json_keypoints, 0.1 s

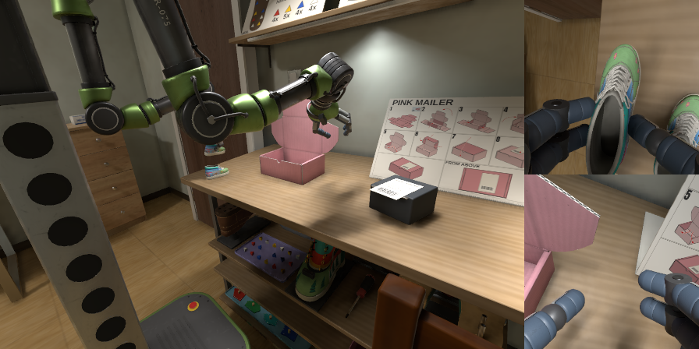R 616 -259 969, 70 4 -71, 36 -88 30, 41, tips 0 -30 145, 12 29 147, -12 29 146. L 425 224 904, 11 48 -87, 9 -88 -47, 23, tips 0 20 144, 12 -20 145, -12 -20 145. Base. Camera -88 -705 1147, 60 72 -36, 74 -66 -9
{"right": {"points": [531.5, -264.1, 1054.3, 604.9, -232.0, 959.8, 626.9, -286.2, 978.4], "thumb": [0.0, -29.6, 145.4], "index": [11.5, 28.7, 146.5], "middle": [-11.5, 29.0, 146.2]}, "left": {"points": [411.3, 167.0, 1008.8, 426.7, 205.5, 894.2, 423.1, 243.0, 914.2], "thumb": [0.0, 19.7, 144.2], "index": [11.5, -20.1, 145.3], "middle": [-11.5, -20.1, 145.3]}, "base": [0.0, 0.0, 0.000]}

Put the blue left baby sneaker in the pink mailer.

{"right": {"points": [532.0, -264.5, 1054.0, 605.4, -232.4, 959.6, 627.3, -286.4, 978.1], "thumb": [0.0, -29.5, 145.4], "index": [11.5, 28.6, 146.5], "middle": [-11.5, 29.1, 146.2]}, "left": {"points": [415.3, 90.3, 1024.1, 420.1, 150.1, 919.2, 418.3, 172.4, 935.5], "thumb": [0.0, 11.0, 141.3], "index": [11.5, -12.9, 143.1], "middle": [-11.5, -12.7, 143.1]}}
